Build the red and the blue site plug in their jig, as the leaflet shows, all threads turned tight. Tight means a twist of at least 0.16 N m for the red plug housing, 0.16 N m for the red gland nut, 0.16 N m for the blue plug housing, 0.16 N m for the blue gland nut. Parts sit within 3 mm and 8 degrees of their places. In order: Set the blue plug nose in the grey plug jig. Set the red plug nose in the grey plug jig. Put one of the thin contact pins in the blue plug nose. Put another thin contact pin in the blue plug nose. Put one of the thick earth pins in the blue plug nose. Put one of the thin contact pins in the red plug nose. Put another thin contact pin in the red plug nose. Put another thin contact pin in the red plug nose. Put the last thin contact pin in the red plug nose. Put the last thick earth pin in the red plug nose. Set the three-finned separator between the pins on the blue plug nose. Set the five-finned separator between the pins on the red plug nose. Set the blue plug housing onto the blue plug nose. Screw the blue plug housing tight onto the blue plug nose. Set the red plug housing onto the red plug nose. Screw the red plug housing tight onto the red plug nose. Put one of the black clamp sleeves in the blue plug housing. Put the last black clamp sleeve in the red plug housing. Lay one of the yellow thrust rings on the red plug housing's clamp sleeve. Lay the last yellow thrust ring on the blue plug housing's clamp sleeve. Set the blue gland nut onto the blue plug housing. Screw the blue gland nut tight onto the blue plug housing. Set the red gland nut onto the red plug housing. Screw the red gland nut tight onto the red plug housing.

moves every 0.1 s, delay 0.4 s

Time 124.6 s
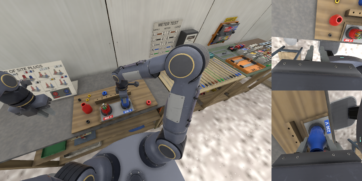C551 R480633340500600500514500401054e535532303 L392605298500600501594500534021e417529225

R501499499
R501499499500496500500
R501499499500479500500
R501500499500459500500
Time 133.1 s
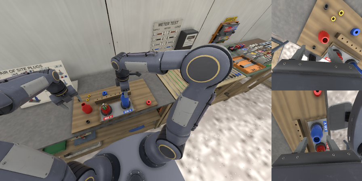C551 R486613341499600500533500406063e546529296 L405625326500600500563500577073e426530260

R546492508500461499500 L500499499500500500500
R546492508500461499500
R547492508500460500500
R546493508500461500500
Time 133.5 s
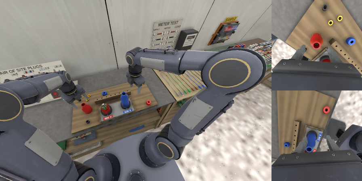C551 R504609344499600500576501435063e557529290 L407631331500600500554500584073e428532266

R546494508501461499500 L500499499
R544495508501462499500
R537496506500468500500
R528497504500476500500
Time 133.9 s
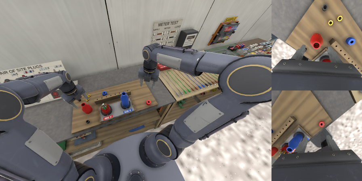C551 R523606348499600500599501484063e564529283 L407631331500600500554500584073e428532267

R516498502500486499500
hold
hold
hold
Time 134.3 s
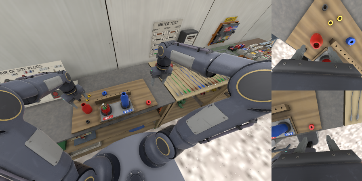C551 R538605351499600500596501529063e566529279 L407631331500600500554500584073e428532267

hold
hold
R499500498 L499499499
hold
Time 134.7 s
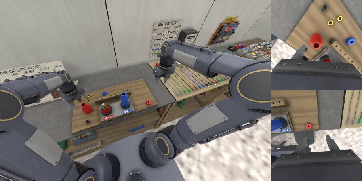C551 R540605351500600500594500534063e566529279 L407631331500600500554500584073e428532267

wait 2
R500499499 L500512498
L499526498
L499535499
L500537499
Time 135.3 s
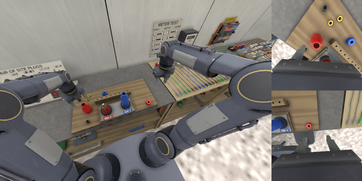C551 R539605351500600500594500534063e566529279 L407631331500600500554500584073e428532267

L500535499
L500529499
L500517499
L500507499
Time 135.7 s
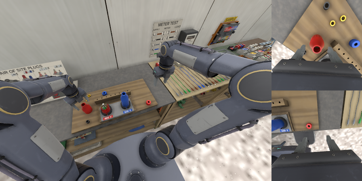C551 R539605351500600500594500534063e566529279 L407642331500600500554500584073e428535273

hold
L500500499
hold
L500499499501500500460
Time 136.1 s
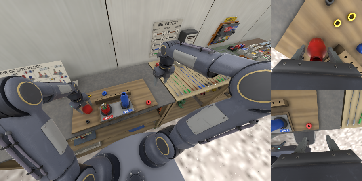C551 R539605351500600500594500534063e566529279 L407652331500600500554500584073e427538278

L500499499501500500460
L500499499500500500460
hold
L500500499500500500460
L500500499500500500490
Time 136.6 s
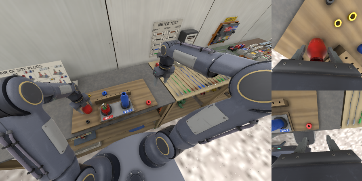C551 R539605351500600500594500534063e566529279 L407652331500600501554500584073e427538278

L500500499500500500490
L500500499500500500490
hold
hold
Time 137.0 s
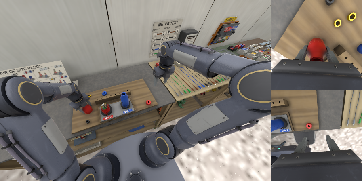C551 R539605351500600500594500534063e566529279 L407652331500600500554500584058e427538278

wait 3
L501487499500497500500
L503474498500493500500
L508460498500488500500
L515454498500485500500
L524452498500483500500
L531456497500483499500
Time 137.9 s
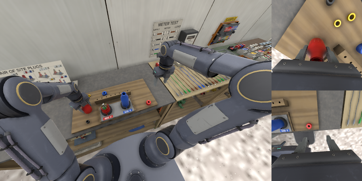C551 R540605351500600500594500534063e566529279 L407647330500600500550500587058e428536275

L536462496500483499500
L541465496500483500500
L546472495500483500500
L546479495500483500500
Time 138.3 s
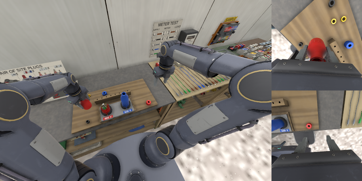C551 R539605351500600500594500534063e566529279 L416629330500600500529500596058e433530264

L540490496500486500500
L533498497500489500500
L522506497500491499500
L513511497500493499500
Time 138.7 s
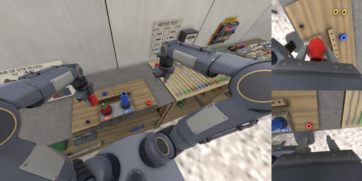C551 R539605351500600500594500534063e566529279 L434617328500600501505499600058e439527256

L505508498
L501503499500499500500
hold
hold
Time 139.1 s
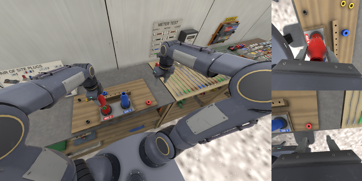C551 R539605351500600500594500534063e566529279 L444619327500600500491500600058e444527256

L500504499
L500510499e506501505
L500515499
L499516499
L499517499
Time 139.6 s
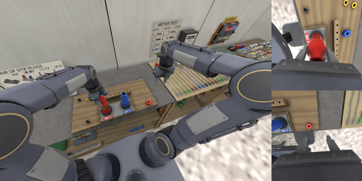C551 R539605351500600500594500534063e566529279 L444620327500600500491500600058e445527257

L500515499
L500510499
L500506499
L499505498
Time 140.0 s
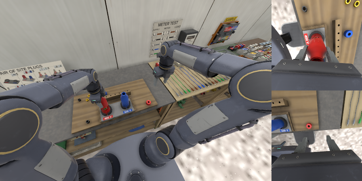C551 R539605351500600500594500534063e566529279 L444626328500600500491500600058e447528260

L500504498
L500502499
hold
hold
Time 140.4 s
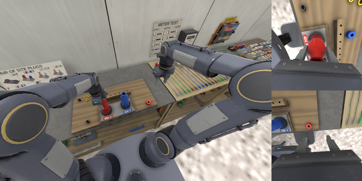C551 R539605351500600500594500534063e566529279 L444631328500600500491500600058e447529262

L500502499501508500500
L500503499501518500500
L500503499501534500500
L500503499500548500500
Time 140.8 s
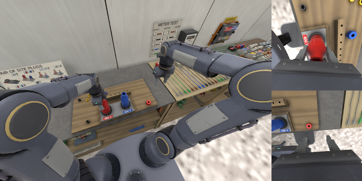C551 R539605351500600500594500534063e566529279 L444632328500600500491500600058e447529263

L500503499500557500500
L500503498501559500500
L500502498501559500500
L500502498501558500500
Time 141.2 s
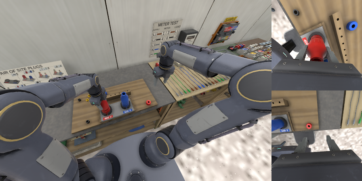C551 R539605351500600500594500534063e566529280 L444632328500600500533500594058e443529263

L500502498500559500500
L500502498500559500500
L500502498500559500500
L500502498501559500500
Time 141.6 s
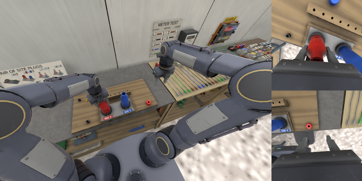C551 R539605351500600500594500534063e566529279 L444632328500600500592500540058e435530263

L500502498501559500500
L499502498500558500500
L499502498500558500500e491503502
L499502498500558500500
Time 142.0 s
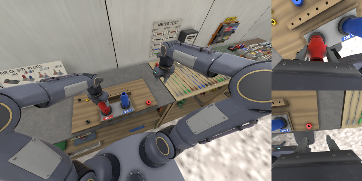C551 R539605351500600500594500534063e566529279 L444632328500600500591500459058e429531263

L499502498501559501500
L499501499500560500500
L499501499500558500500
L499501499500559500500
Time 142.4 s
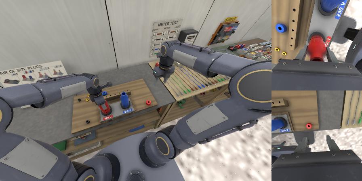C551 R539605351500600500594500534063e566529279 L444632328500600500533500406058e425532264

L499501499501558500500
L499501499501554500500
L499501499501536500500
L499501500501515500500
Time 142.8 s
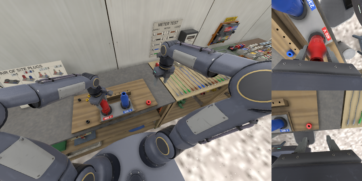C551 R539605351500600500594500534063e566529279 L444632328500600500453500412058e420534265

hold
hold
L499501500500500500510
L499501500500500500509
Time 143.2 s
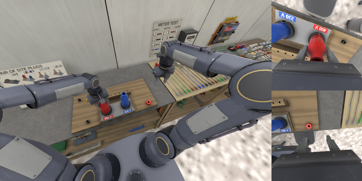C551 R539605351500600500594500534063e566529280 L444632327500600500415500447058e417535265

hold
hold
L500499498501496500500
L500499498501478500500
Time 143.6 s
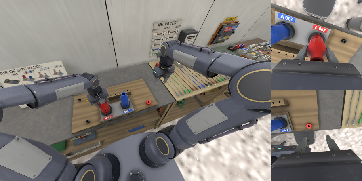C551 R539605351500600500594500534063e566529280 L444632328500600499415500447060e417535265

L500499499500459500500
L500499500500449500500
L500499500500446500500
L500500499500446500500
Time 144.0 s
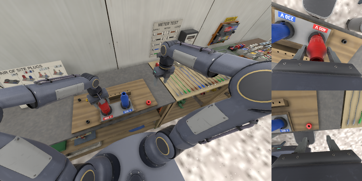C551 R539605351500600500594500534063e566529279 L444632327500600500422500437067e417534265

L500500498500446500500
L500499498500446500500e514495498
L500499499500445500500
L500499499500445500500
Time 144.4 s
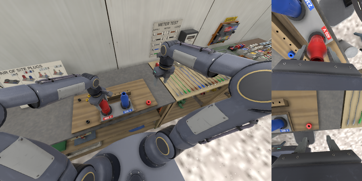C551 R539605351500600500594500534063e566529279 L444632328500600500485500401067e421533264

L500500499500446500500
L500500499500446500500
L500500499500445500500
L500499499500446500500
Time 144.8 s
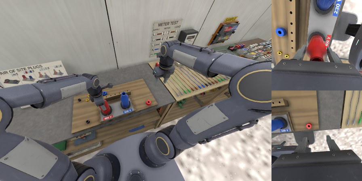C551 R539605351500600500594500534063e566529279 L444632327500600500559500419067e426531264

L500499499500446500500
L500499499501446500500
L500500499501446500500
L500500499500446499500
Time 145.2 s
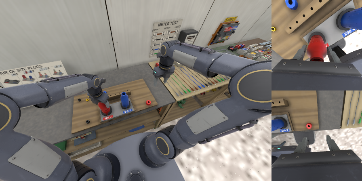C551 R539605351500600500594500534063e566529279 L444632327500600500598500483067e431530263

L500500499500446499500e518499500
L499499499500446500500
L500499498500447500500
L500499499500446500500
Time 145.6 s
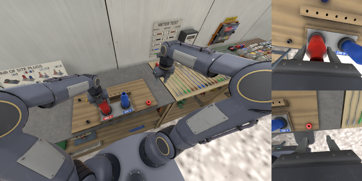C551 R539605351500600500594500534063e566529279 L444633328500600500582500557067e437529263

L500500499500449500500
L500500499500468500500
L499499499500487500500
hold
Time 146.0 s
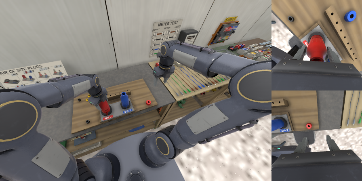C551 R539605351500600500594500534063e566529279 L444632327500600500519500598067e444529263

L499499499501500500460
L500500498501501500460
L500500498500501500460
hold
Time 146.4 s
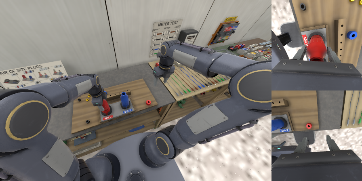C551 R539605351500600500594500534063e566529279 L444632328500600500490500599067e447529263

L500499500500500500460
L500499499500500500490
L500499499500501500490
L500500499500508500490
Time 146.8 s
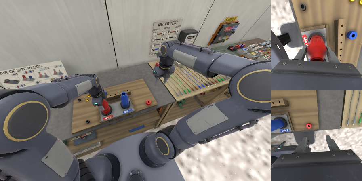C551 R539605351500600500594500534063e566529279 L444632327500600500491500600059e447529263

L500501499500517500500
L500501499500534500500
L500501499500549500500
L499501499500557500500
L499501499500558500500
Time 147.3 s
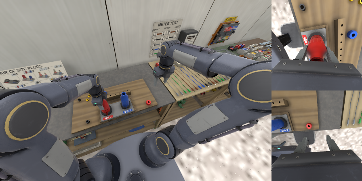C551 R539605351500600500594500534063e566529279 L444632328500600500498500600058e446529263

L500501498500558500500
L500501499500557500500
L500501499500559500500
L500501498500558500500
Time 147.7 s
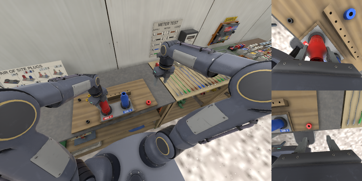C551 R539605351500600500594500534063e566529280 L444632328500600500561500579058e438529263

L499501498501559500500
L499501499500558500500e489502501
L499501499500559500500
L500500499500558501500
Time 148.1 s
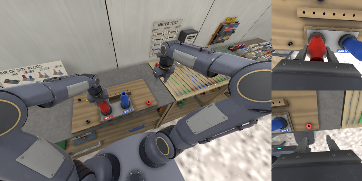C551 R539605351500600500594500534063e566529280 L444633328500600500600500509058e432530264

L499500499501559500500
L499500499501557500500
L499500499501557500500
L500500499501558501500
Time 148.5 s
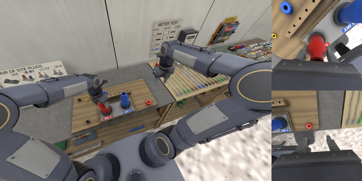C551 R539605351500600500594500534063e566529279 L444633328500600500574500433058e427531264

L500500499501557501500
L499500499500558500500
L499500499500558500500
L499500499501554500500
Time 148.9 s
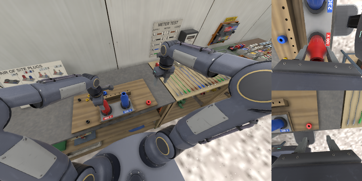C551 R539605351500600500594500534063e566529279 L444633327500600500502500400058e421533265

L500500499501535500500
hold
hold
hold
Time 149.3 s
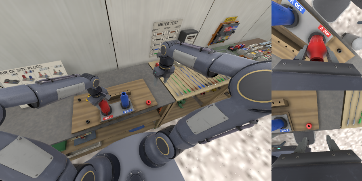C551 R539605351500600500594500534063e566529279 L444633327500600500428500430058e417535265

L500499499500500500510
L499499499500500500508
hold
hold
hold
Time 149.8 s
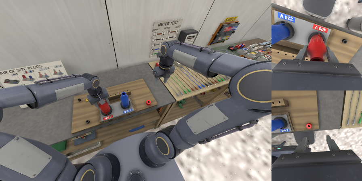C551 R539605351500600500594500534063e566529279 L444633327500600500415500447058e416535266

L500500499
L501500499501489500500
L501500499500468500500
L500499499500452500500
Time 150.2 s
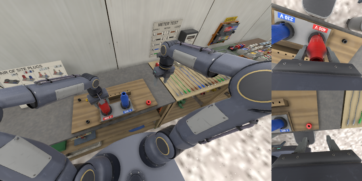C551 R539605351500600500594500534063e566529279 L444633327500600500415500447066e416535265

L499499499500446500500e514494499
L500499499500445500500
L500499499500445500500
L500500499500446500500
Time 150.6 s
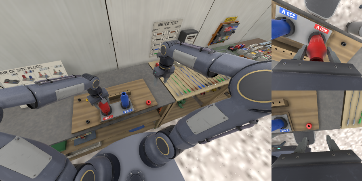C551 R539605351500600500594500534063e566529279 L444633328500600500433500426066e418534265

L500499499500446500500
L500499498500445500500
L500499499500445500500
L500500499500445500500
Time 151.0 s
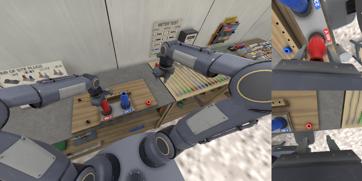C551 R539605351500600500594500534063e566529279 L444633328500600500504500400066e423532265

L500500499500446500500
L500500499501446500500
L500499499501445500500
L500499499500445500500
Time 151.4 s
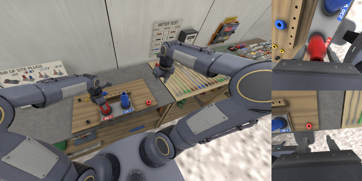C551 R539605351500600500594500534063e566529279 L444633327500600500573500432066e428531264

L500499499500445499500e517498500
L500500499500447499500
L500500498500447500500
L499499499500446500500
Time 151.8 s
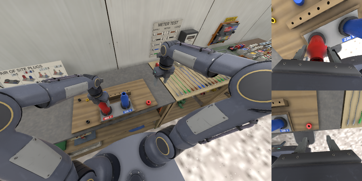C551 R539605351500600500594500534063e566529279 L444633328500600501600500502066e433530264

L499499499500446500500
L500499499500446500500
L500500499500445500500
L500500499501457500500
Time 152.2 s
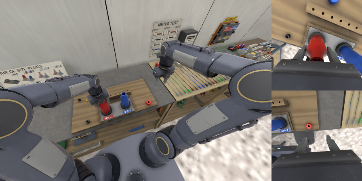C551 R539605351500600500594500534063e566529279 L444633327500600500570500571066e440529263

L500500499501477500500
hold
hold
L499499499500500500460
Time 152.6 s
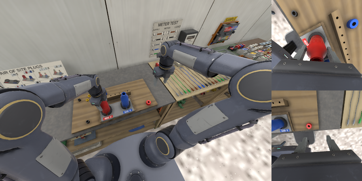C551 R539605351500600500594500534063e566529279 L444633328500600500502500600066e446529263

L499499499500500500460
L500499499500500500460
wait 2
L499500499500500500490
L499500499500504500490
